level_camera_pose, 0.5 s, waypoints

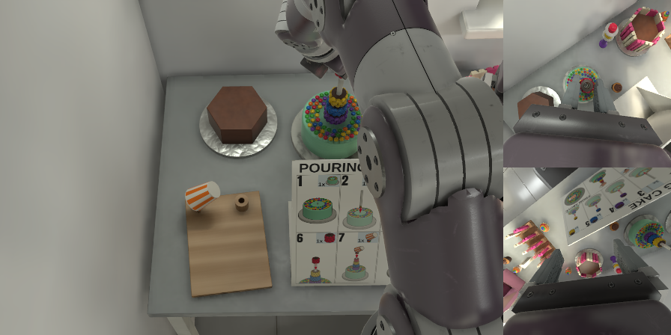R 342 697 445, 0 100 0, -95 0 32, 94. L 129 773 626, 36 86 36, 71 0 -71, 28. Base. Camera 1004, -3 87 48, 100 3 0
R585674361500600500405500532094 L532693406536586536571500429028 B500500500

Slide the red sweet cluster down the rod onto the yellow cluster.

L532694407536586535570500429026
